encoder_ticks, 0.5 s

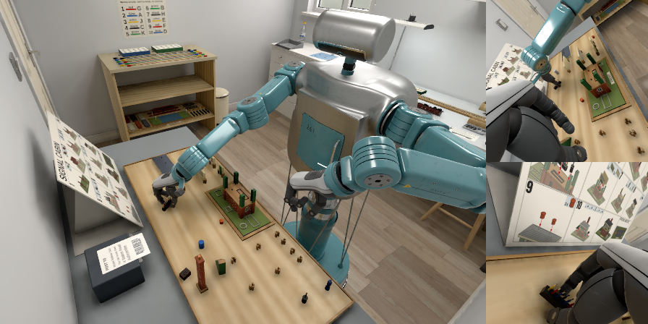R joints 86 -16 -75 8 33 -76 86, 684 -121 31, 0 0 -100, 59 -81 0, 11, tips 15 28 125, 16 65 126, 6 43 74. L joints 109 65 -85 100 118 -72 -35, 482 263 233, 0 0 -100, -35 94 0, 11, tips 15 -28 125, 16 -65 126, 6 -44 75. Torso joints 282. Base. Camera 844 542 680, -46 -66 -59, -84 54 4
3031,1864,1195,2134,2420,1187,3023,11,15,28,125,16,65,126,6,43,74,3284,2787,1079,3181,3388,1227,1650,11,15,-28,125,16,-65,126,6,-44,75,282,0,0,2048

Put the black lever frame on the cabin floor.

3031,1869,1171,2143,2442,1185,3028,2,15,34,125,16,58,126,6,43,74,3283,2787,1079,3181,3388,1227,1649,11,15,-29,125,15,-65,126,6,-44,75,283,0,0,2048
